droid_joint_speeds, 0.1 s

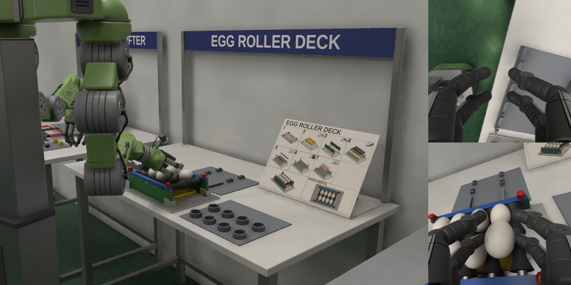R joints -37 -45 43 100 113 66 -32, 476 -96 983, 88 -12 -46, -27 -92 -28, 32, tips 18 -24 146, 18 24 146, -18 26 147, -18 -27 147. L joints 32 15 51 41 128 137 -87, 517 474 988, 0 0 -100, 100 -5 0, 22, tips 18 18 147, 18 -19 147, -18 -19 147, -18 19 146. Torso joints 795. Base. Camera -735 -1071 1434, 81 54 -23, 55 -83 0

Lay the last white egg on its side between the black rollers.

[0.02, 0.00, -0.17, 0.01, -0.03, -0.37, 0.30, 0.74, 0.000, 0.000, 0.000, 0.000, 0.000, 0.000, 0.000, -0.012, -0.010, 0.000, 0.000, 0.000, 0.00, 0.01, -0.01, 0.00, 0.00, 0.00, 0.00, 0.83, 0.000, 0.000, 0.000, 0.000, 0.000, 0.000, 0.000, 0.000, 0.000, 0.000, 0.000, 0.000, 0.000, 0.000, 0.000, 0.00]
